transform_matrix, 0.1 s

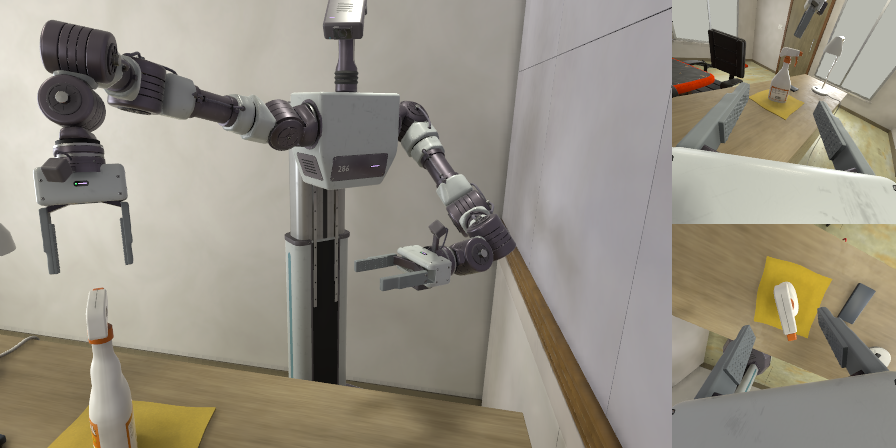R 419 -676 326, 24 -3 -97, -12 -99 0, 84. L 510 -240 251, -12 -99 -1, -99 12 0, 86. Camera 1113 -696 551, -82 51 -26, 53 85 1
right matrix: 0.963 -0.122 0.242 0.419 -0.119 -0.992 -0.029 -0.676 0.244 -0.001 -0.970 0.326; gripper: 0.084
left matrix: -0.002 -0.993 -0.121 0.510 -0.005 0.121 -0.993 -0.240 1.000 -0.001 -0.005 0.251; gripper: 0.086

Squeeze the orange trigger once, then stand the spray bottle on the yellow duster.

done
